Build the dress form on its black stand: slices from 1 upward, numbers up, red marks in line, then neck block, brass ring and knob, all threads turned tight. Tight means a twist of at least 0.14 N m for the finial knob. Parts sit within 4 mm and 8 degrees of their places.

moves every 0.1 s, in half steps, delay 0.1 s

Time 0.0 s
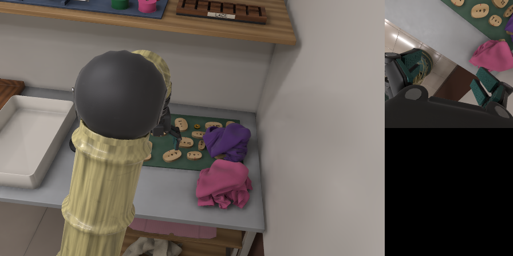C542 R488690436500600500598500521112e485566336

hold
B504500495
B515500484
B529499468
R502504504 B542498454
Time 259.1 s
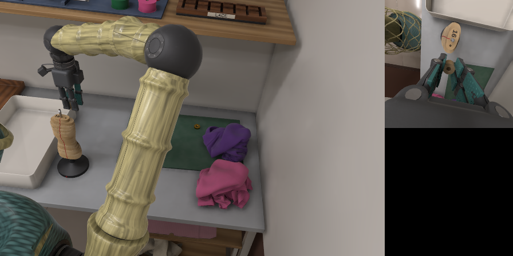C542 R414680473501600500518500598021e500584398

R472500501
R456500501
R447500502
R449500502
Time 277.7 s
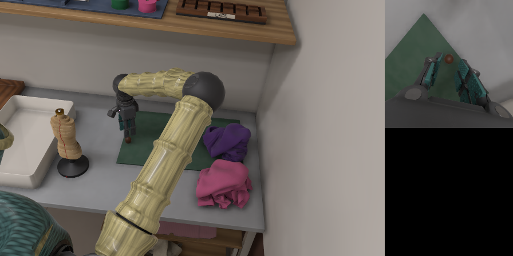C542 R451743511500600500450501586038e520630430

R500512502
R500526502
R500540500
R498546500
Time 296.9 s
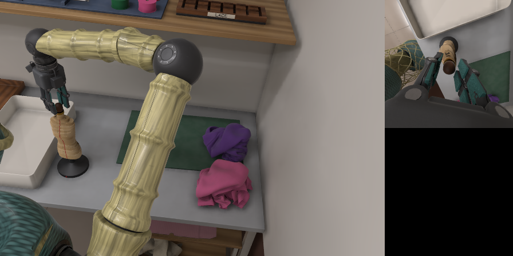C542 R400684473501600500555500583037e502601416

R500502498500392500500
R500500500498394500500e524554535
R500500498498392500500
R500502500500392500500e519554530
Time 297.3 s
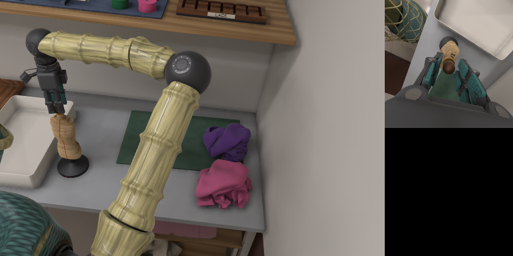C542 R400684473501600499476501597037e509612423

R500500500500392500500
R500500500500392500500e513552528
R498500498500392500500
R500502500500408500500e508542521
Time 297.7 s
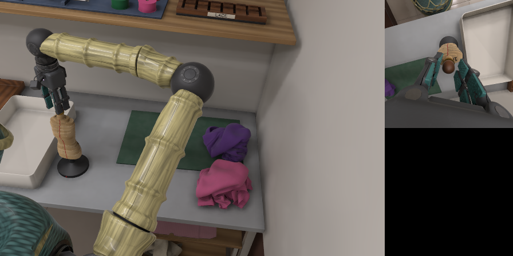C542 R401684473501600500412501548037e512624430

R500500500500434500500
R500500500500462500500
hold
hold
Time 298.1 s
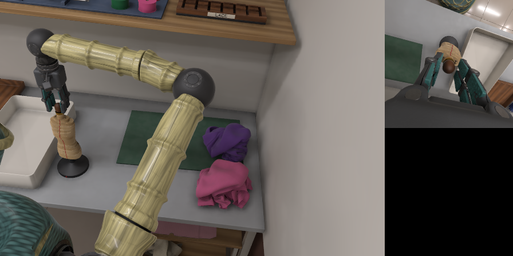C542 R401684473501600500400501507037e514630433

R498502500500500500500
hold
R500500500500500500481
hold
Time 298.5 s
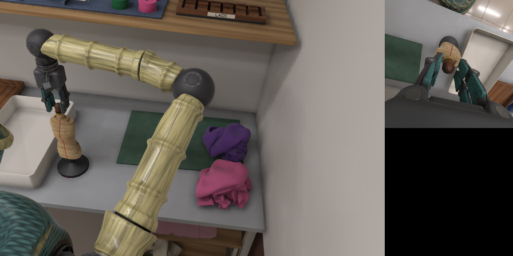C542 R401684473501600500400501506037e514630433

hold
hold
hold
hold
R498500500500510500493
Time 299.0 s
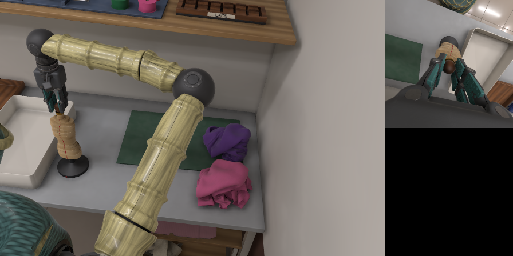C542 R401684473501600500400501506024e514630433

R498500500500526500504e496492498
R498500498500552500500
R498500498500584500500e492466483
R496500498500602500500
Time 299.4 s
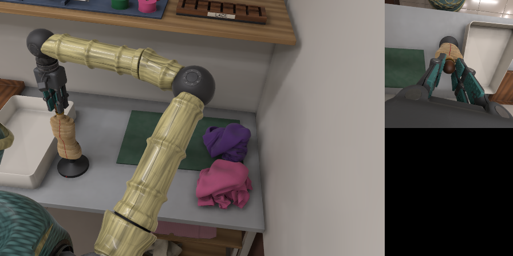C542 R401684473501600500407501536024e513627431

R496500500500606500500e487454476
R496500500500608500500
R496500500500608500500e483452474
R496500500500608500500
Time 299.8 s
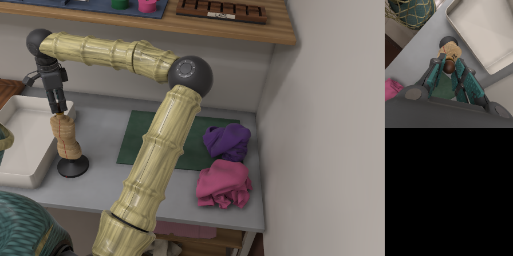C542 R401684473501600500462501593024e511617426

R496500500500608500500e477450469
R496500500500610500500
R496500500500608500500e472448467
R496500500500608500500
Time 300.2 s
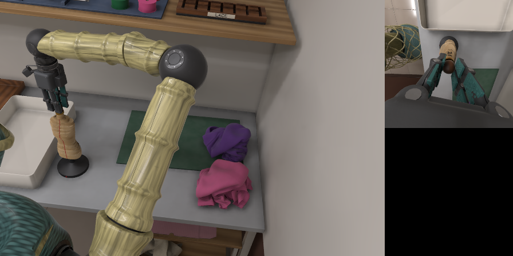C542 R401684473501600499543500590024e505606419

R498500500500608500500e464446462
R498500500500608500500
R498500502500608500500e454448459
R496500502502608500500
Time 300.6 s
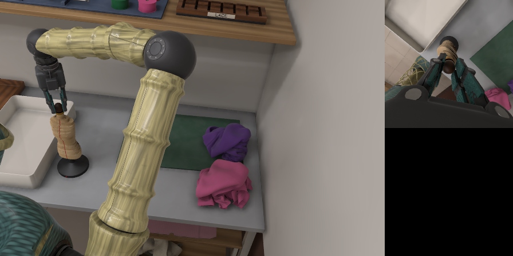C542 R401684473501600499596500530024e498594411

R498500502502608500500e445448453
R498502500500608500500
R498502500500610500500e435454452
R498500502500610498500
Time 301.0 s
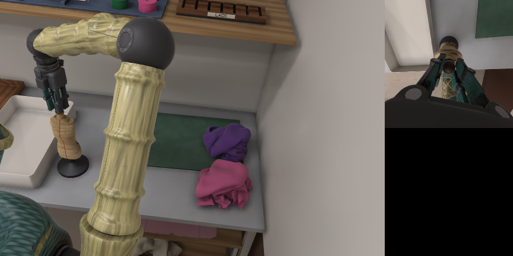C542 R401684473500600499586499450024e486583401

R498500502500608498500e423460449
R498500500502608498500
R500502500502608500500e415470448
R500502500502608500500
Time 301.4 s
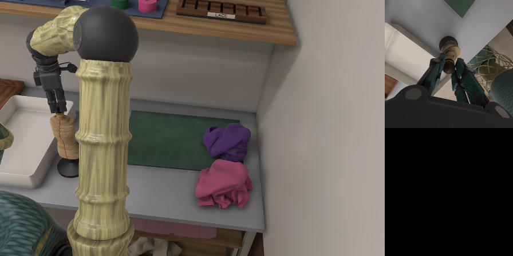C542 R401684473501600499521499402024e469574390

R500502500500608498500e409482451
R500500500500592498500
R500500500500566498500
R500500500502538498500
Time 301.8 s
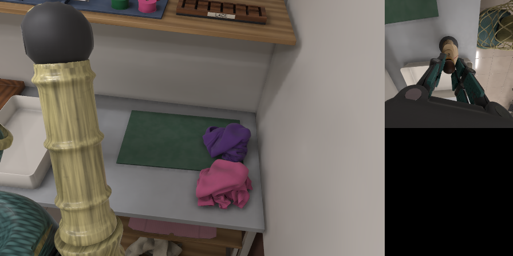C542 R401684473500600499450499413024e451570380

hold
R500500500500502500500
hold
hold
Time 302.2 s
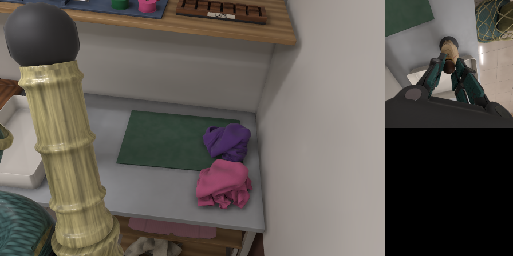C542 R401684473500600499441500419024e446570378

R500500500500500500513
hold
hold
hold
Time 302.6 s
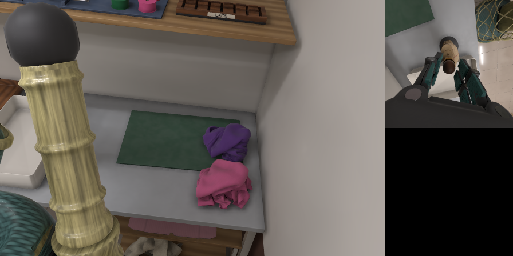C542 R401684473501600499441500420037e446570378

R500500500500490500500
R500500500500474500500e527502513
R500500500500448500500
R500500500500418500500e574510539
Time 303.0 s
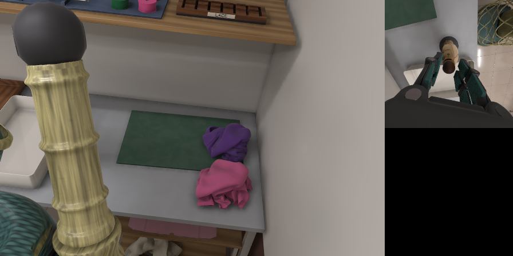C542 R401684473501600499453500412037e449570379

R500500502500398500500
R500500502500392500500e591524553
R498500500500392500500
R498500500498394500500e580534553
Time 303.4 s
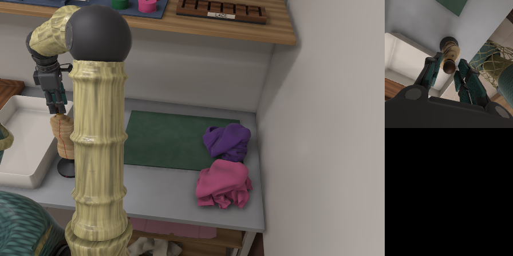C542 R401684474501600500528500404037e466573388

R498500500498394500500
R498502502500394502500e572542553
R498502500500392502500
R498500498500392500500e563550551
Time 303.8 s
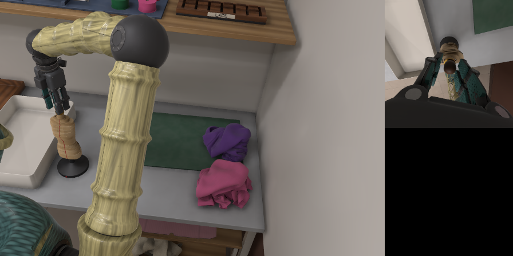C542 R400684474500600500590500455037e483581399

R498500498500392500500
R498500500500392500500e551554548
R498500500498392500500
R500500500498392500500e541558543
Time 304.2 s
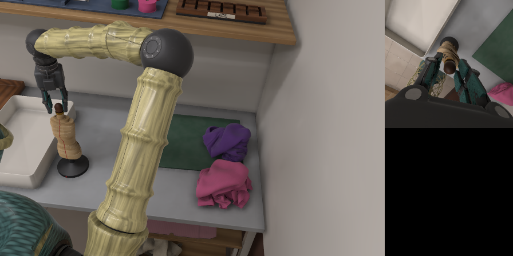C542 R400684473501600500593500536037e496592410

R498500498500394500500e540558541
R500502498500394500500
R500502498500392500500e530554538
R498500498500392500500
